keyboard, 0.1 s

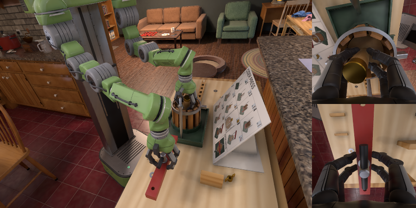R -31 548 398, 0 100 1, 93 0 -36, 29, tips 18 -22 145, 18 23 146, -18 23 146, -18 -22 146. L 96 515 693, 3 100 6, -87 -1 50, 14, tips 19 12 145, 18 -18 148, -18 -6 144, -18 6 144. Base. Camera 668, -6 58 81, 99 11 0

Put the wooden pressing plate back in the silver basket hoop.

R> x15 L> a1 r1 s3 k1 x14 B 0 0 0.1
